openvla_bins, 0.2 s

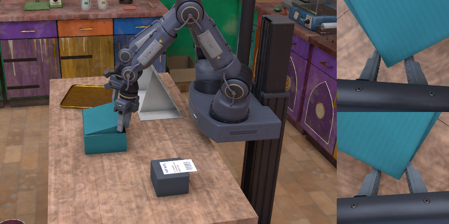R -213 -31 1940, -20 91 36, -71 -39 58, 39. L -174 55 1762, -18 90 40, 42 -30 86, 38. Base. Camera 923, 2 -90 -44

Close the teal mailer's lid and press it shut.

128 127 134 140 80 112 84 132 131 122 93 188 124 84 128 128 128
